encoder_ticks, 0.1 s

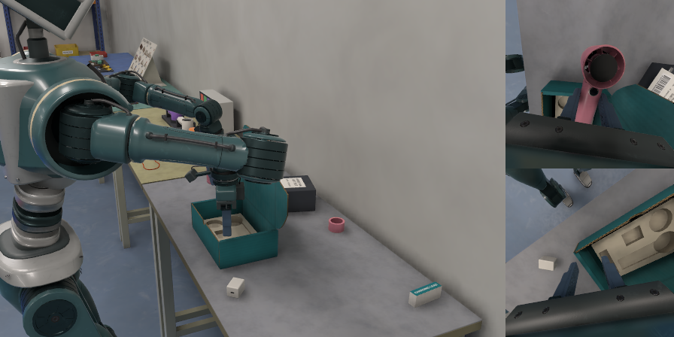R joints 80 36 -102 112 -104 77 -74, 385 -117 109, 0 -1 -100, 47 88 -1, 43. L joints 77 31 -91 95 70 -81 -38, 492 115 132, 15 2 -99, 96 -25 14, 33. Torso joints 465. Base. Camera -158 -1112 706, 49 79 -36, 85 -53 -1
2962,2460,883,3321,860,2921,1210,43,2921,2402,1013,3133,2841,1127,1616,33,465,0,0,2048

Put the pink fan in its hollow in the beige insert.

2953,2566,875,3386,839,2913,1272,47,2921,2322,1023,3109,2844,1111,1686,27,465,0,0,2048
